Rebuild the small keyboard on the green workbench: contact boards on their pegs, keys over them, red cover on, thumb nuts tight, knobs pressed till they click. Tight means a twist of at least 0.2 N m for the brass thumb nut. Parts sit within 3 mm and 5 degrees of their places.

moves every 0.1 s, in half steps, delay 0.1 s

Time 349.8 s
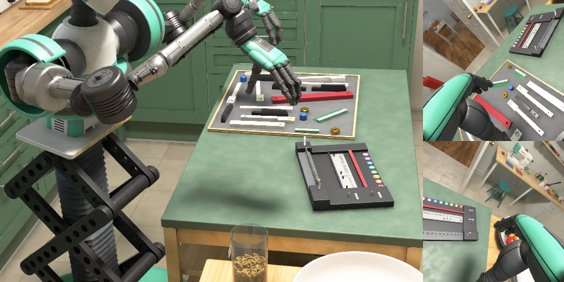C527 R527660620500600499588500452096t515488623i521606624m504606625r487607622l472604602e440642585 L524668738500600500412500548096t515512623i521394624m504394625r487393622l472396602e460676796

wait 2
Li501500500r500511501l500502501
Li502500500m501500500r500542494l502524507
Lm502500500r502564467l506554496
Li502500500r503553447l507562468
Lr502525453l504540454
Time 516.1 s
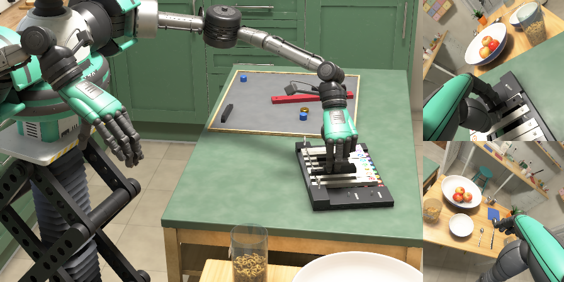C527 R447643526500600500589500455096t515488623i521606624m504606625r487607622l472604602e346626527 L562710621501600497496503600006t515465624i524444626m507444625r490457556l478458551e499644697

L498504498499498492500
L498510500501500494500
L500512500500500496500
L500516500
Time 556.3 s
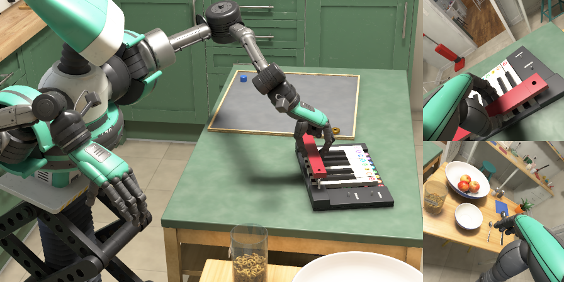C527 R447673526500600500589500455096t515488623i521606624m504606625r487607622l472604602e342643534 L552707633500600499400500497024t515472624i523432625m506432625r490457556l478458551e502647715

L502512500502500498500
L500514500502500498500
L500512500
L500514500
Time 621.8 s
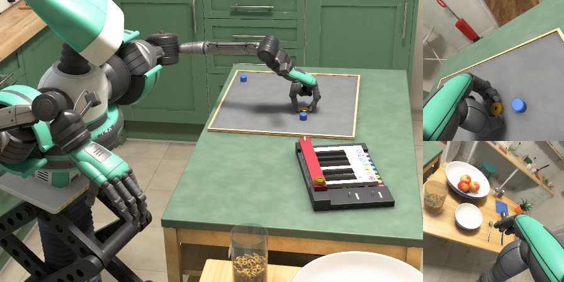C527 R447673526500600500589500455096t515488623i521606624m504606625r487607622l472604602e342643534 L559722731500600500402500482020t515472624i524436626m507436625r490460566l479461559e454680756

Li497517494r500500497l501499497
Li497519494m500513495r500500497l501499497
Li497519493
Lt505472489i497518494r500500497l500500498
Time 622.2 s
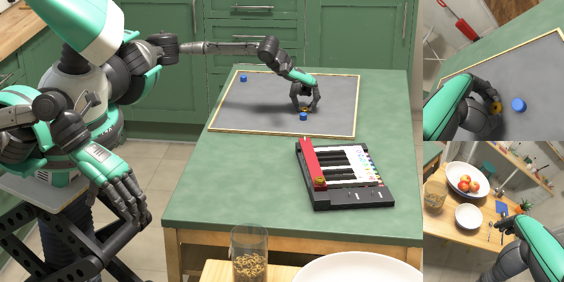C527 R447673526500600500589500455096t515488623i521606624m504606625r487607622l472604602e342643534 L559722731500600500402500482016t514469623i524437625m506438624r490460562l479460556e454680756

L500496500t504476491i496515495m499510496r500499497l500500498
L500480500t504479492i497513495m499509496l500500498
L498460496500498500500t504481494i497511496m499507497r500499498l500499498
L496436478500486500500t503483495m500506498r500499498
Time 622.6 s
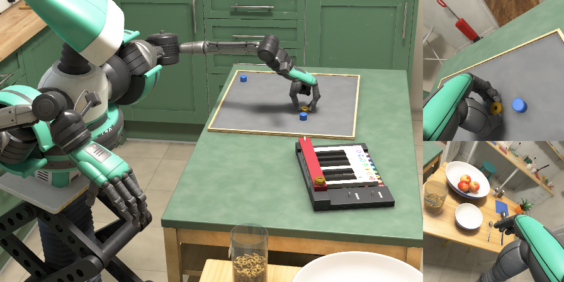C527 R447673526500600500589500455096t515488623i521606624m504606625r487607622l472604602e342643534 L559721731500600500402500482017t514469624i524437626m506438624r490459558l479460553e455679756

L496424457500474500500t503484495e535480493
L494434431500458500500t502483495r499499499l500499499e553470487
L490452411500444502500t502482494i498512496r499499499
L489472401500436502500t503480493i498513496m500507497
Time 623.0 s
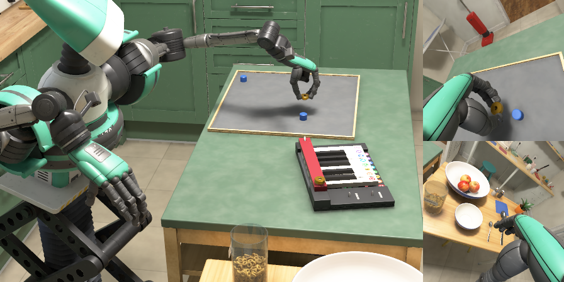C527 R446673526500600500589500455096t515488623i521606624m504606625r487607622l472604602e342643534 L558707723500600500407500464017t515470624i524437626m506438624r490458557l479459552e461675755

L489486399500434500500t503479493m500508497r500499499
L489494397500434500500t503478492i498514495
L489498397500434502500
L489500397500434502500
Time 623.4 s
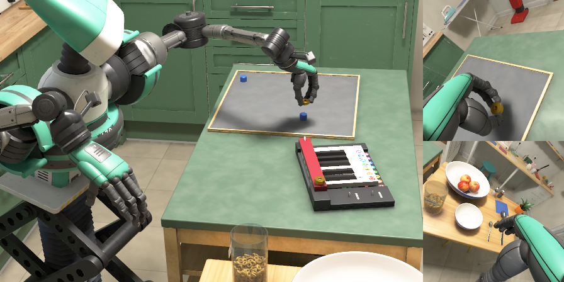C527 R447673526500600500589500455096t515488623i521606624m504606625r487607622l472604602e342643534 L555703702501600500433500426017t515470624i524437626m506438625r490457556l478459551e479661746

L489500397500434502500e582440393
L489500405500438502500
L490498415500446500500
L490500429498456500500t503480493e535476419
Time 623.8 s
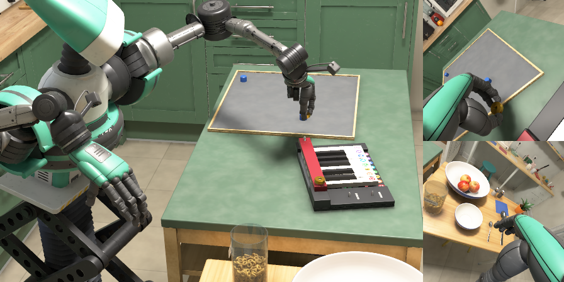C527 R447673526500600500589500455096t515488623i521606624m504606625r487607622l472604602e342644534 L553703681500600500475500403017t514469624i525437625m506438625r490457556l478459551e497648725

L493500443498464502500e524476430
L495502463500476502500e514486453
L498510480500486500500
L499508492
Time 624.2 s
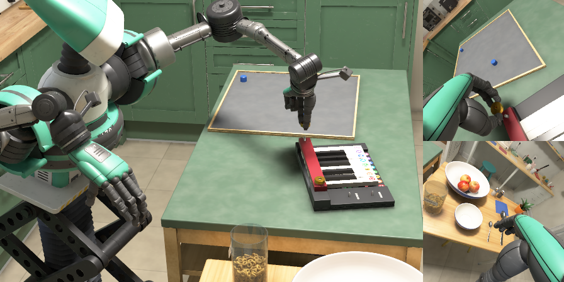C527 R446673526500600500589500455096t515488623i521606624m504606625r487607622l472604602e342643534 L551704669500600500501500400017t514469624i525437625m506438625r490457556l478459551e503645710

L500502498498498500500
hold
hold
L500506498
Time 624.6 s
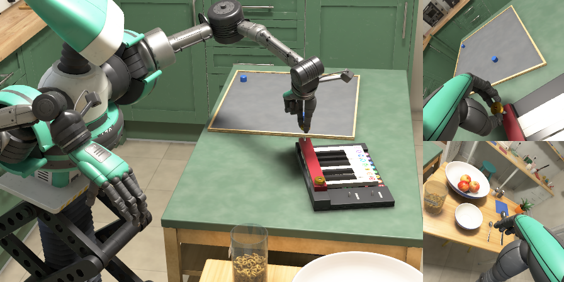C527 R447673526500600500589500455096t515488623i521606624m504606625r487607622l472604602e342643534 L551705667500600500504500400017t514469624i525437625m506438625r490457556l478459551e503645709

L500512496t503481494m500507497
L500516496
L500514498
L498510502
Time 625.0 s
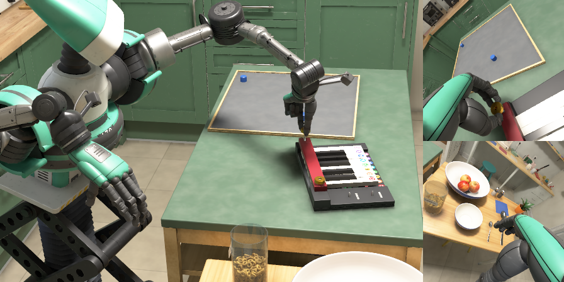C527 R447673526500600500589500455096t515488623i521606624m504606625r487607622l472604602e342643534 L551707667500600500504500400017t514470624i525437625m506438625r490457556l478459551e504646708

L498506504500502500500
L498504504500516500500
L498504502500532500500
L496506500500548500500
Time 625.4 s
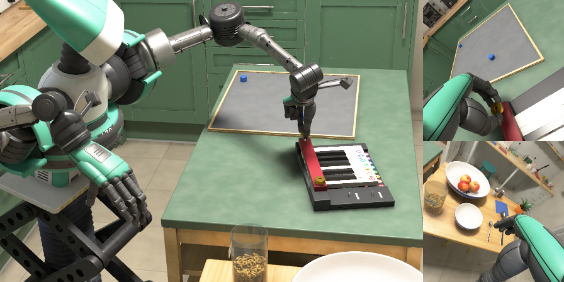C527 R447673526500600500589500455096t515488623i521606624m504606625r487607622l472604602e342643534 L551709667500600500500500400017t514470624i525438625m506438624r490457556l478459551e503646710

L498506502500560500500e485498537
L500506502500568498500
L500506502500568498500
L498504500500544500500
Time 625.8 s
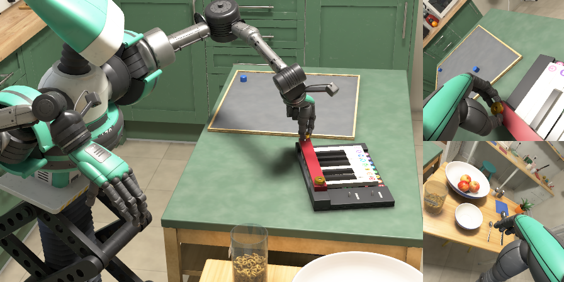C527 R447673526500600500589500455096t515488623i521606624m504606625r487607622l472604602e342644534 L551711667500600500459500409017t514470624i525438625m506438624r490457556l478459551e500647717

L498502500502516500500
hold
L500500500500500500500
hold
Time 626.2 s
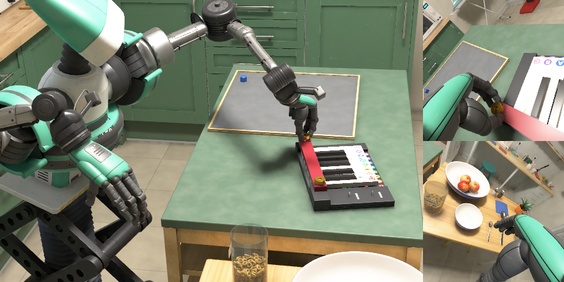C527 R447673526500600500589500455096t515488623i521606624m504606625r487607622l472604602e342644534 L551711667500600501442500419017t515470624i525438625m506439624r490457556l478459551e498647721

L500500500500504500500
L500500500500524500500e488500521
L500500500500548500500
L500500500500574500500
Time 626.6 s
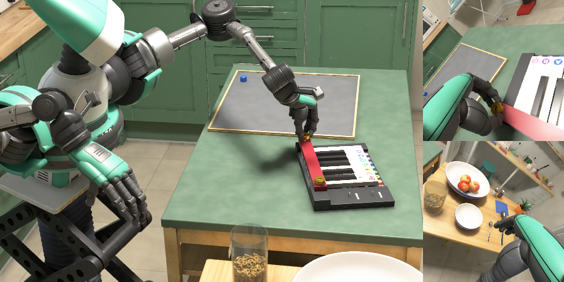C527 R447673526500600500589500455096t515488623i521606624m504606625r487607622l472604602e342644534 L551711667500600500436500423017t515470624i525438625m506439624r490457556l478459551e498648723

L502500502500592500500t503479493m500506498
L502500502500598500500
L500500502500598500500
L502500500500596500500
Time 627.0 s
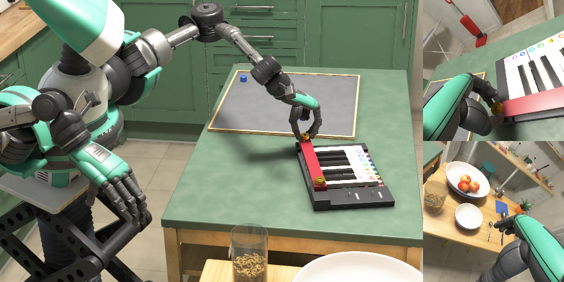C527 R446673526500600500589500455096t515488623i521606624m504606625r487607622l472604602e342644534 L551711667499600501403499474017t516470624i525438625m506439624r490457556l478459551e489654737

L502500500498592498500
L500500502498586498500
L500500502498580500500
L502500500500576500500t501480494m500505498
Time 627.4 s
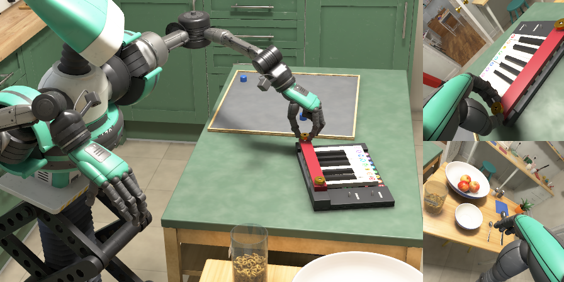C527 R446673526500600500589500455096t515488623i521606624m504606625r487607622l472604602e342644534 L551711667500600501409500541017t516470624i525438625m506439624r490457556l478459551e479662746

L502500500500574500500
L500500500500574502500
L500500500500574502500t500481494i497513496
L500500500500578502500t500482494m500505498e532478475
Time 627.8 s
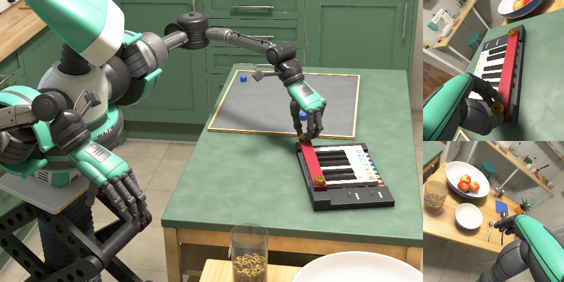C527 R446673526500600500589500455096t515488623i521606624m504606625r487607622l472604602e342644534 L551711667501600501444500583017t516470624i525437625m506438625r490457556l478459551e479662746

L500500500500582502500t500483494i497512496
L500502500500590502500m500504498
L500502500500596502500t500484495e558476439
L500502498500600502500t500483495m500505498
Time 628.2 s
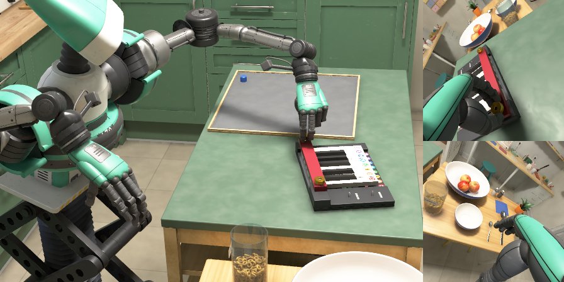C527 R446673526500600500589500455096t515488623i521606624m504606625r487607622l472604602e342643534 L551711667501600501501499600017t515470624i524437626m506438625r490457556l478459551e487658739

L498500498502600502500t501480493i498515495m500507497e562482415
L498500498502600502500t502479492
L498500498502594502500t502478492
L498500498500560502500e529496442
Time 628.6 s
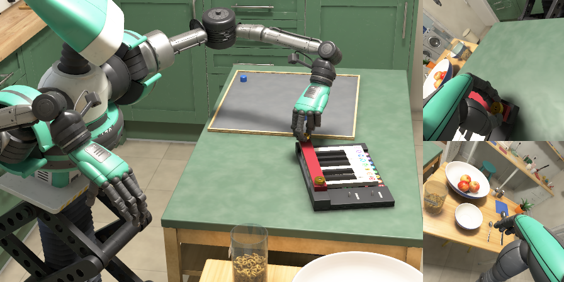C527 R447673526500600500589500455096t515488623i521606624m504606625r487607622l472604602e342643534 L551711667501600500567500574017t514470624i525438625m507438624r490457556l478459551e499655723

L498500498502524502500
hold
L498500500
Lt502484495i497510496m500505498
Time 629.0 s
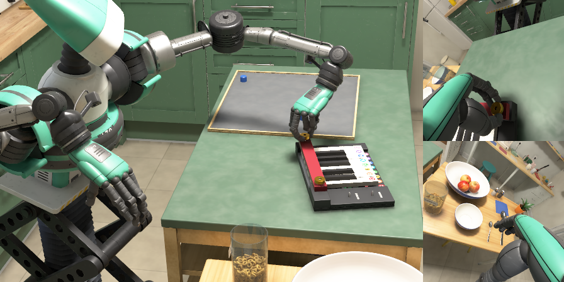C527 R447673526500600500589500455096t515488623i521606624m504606625r487607622l472604602e342643534 L551711667500600500584500554017t514470624i525438625m507438624r490457556l478459551e503654716

L500500502500498500500t501494499i499503499m500502500
L500498504500494500500t500501500i500499500m500499500
L500498504500480500500t500501500i501499500m500499500
L500498504500458500500t500502500i500498500m500498500
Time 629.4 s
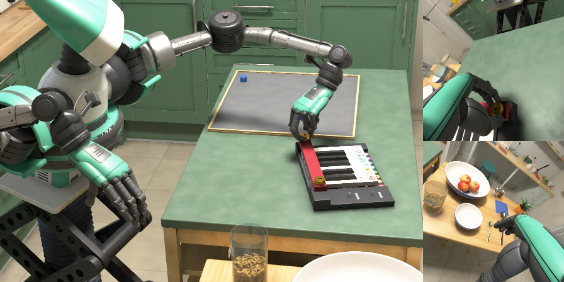C527 R446673526500600500589500455096t515488623i521606624m504606625r487607622l472604602e342643534 L551711667500600500582500557020t514472624i525437625m507437625r490457556l478459551e502654716

L500498504500424498500t501502500i500498500m500498500e461498571
L500496504500396498500t501504500i500496500m500496500
L498494502498384500500t500503500m500497499
L498494500496386500500m500498499
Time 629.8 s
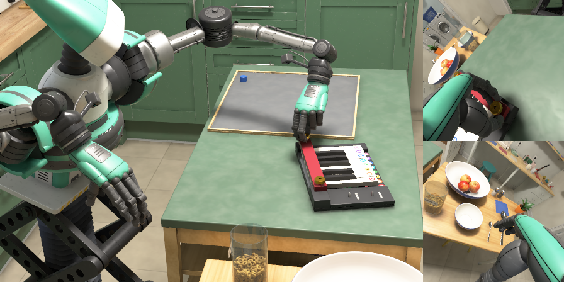C527 R447673526500600500589500455096t515488623i521606624m504606625r487607622l472604602e342644534 L551711668500600501537499593027t514475624i525433625m507432625r490457556l478459551e495655729

L498496498496394500500
L498496498498402500500i500499500m500501500r500500501l500500501
L500496498498410498500t501500500i499499500m500501501r500500503l500500503
L500498498498416498500m500500501r500501504l500501503
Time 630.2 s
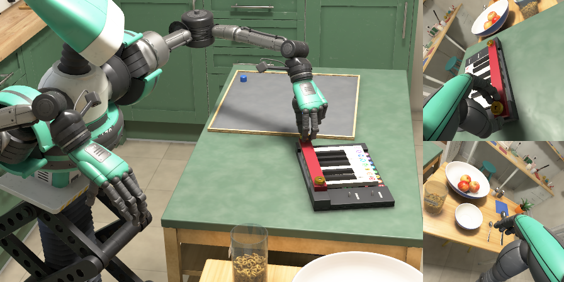C527 R447673526500600500589500455096t515488623i521606624m504606625r487607622l472604602e342644534 L551711667499600501463499593029t514476624i525432625m507431624r490457556l478459551e482660744

L498498498498420498500r500502507l501502506
L498498498498420500500
L500498498500418500500r500499503l500500503
L500500498500414500500r500500502l500500502
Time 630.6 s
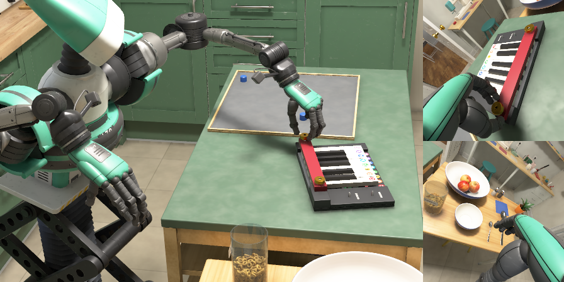C527 R447673526500600500589500455096t515488623i521606624m504606625r487607622l472604602e342644534 L550710667500600500417500556029t515476624i524431625m507431625r490459563l479461557e477663748

Re500500500 L500500496500408500500r500500502e535468473
L500500496500400500500
L502496498502392500500l501500501
L502502500502386502500t500498500i499503500m499502500r500501501
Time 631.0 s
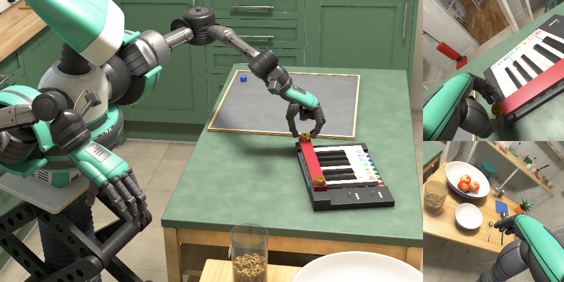C527 R446673526500600500589500455096t515488623i521606624m504606625r487607622l472604602e342644534 L551710667500600499400500490029t515476624i524431625m507431625r490459565l478460559e484658742

L502502500502382502500t500496500i499505500m499505500e569452402
L500502498502388500500t500496500i500505500
L500502498502428500500t500496500i500505500m500505500
L498502500502472502500t500496500
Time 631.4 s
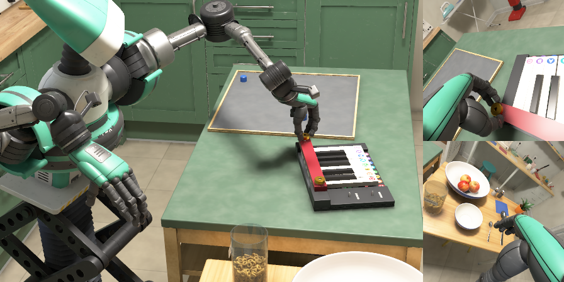C527 R447673526500600500589500455096t515488623i521606624m504606625r487607622l472604602e342644534 L551711667501600500438500422022t515472624i524436625m506435625r490460566l479460559e497649725

L498502502t500496500m501500500
Lt500494498i500503499m500503498
Lt502482494i499509497m500509496r500500497l500500498
Lt502476491i498513495m499514494
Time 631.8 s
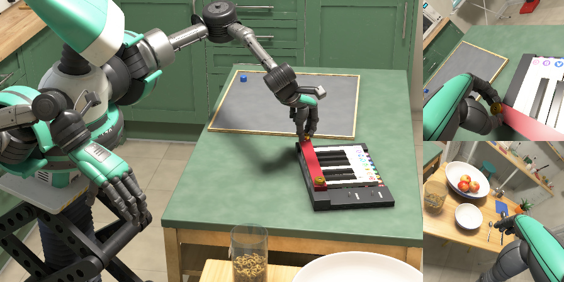C527 R446673526500600500589500455096t515488623i521606624m504606625r487607622l472604602e342644534 L551711667500600500442500419019t515470624i524437625m507435625r490460566l479460559e499649721

L498500500500504500500t501481494i498510497m499511496r500500497l500500497
L498500502500524500500t501481494i498511497m499512496r500500497
L498500502500550500500t501479492i498511496r500500497l501500498e476506542
L498500502500574500500t501477492i498513496m500513495r500500497l501499498
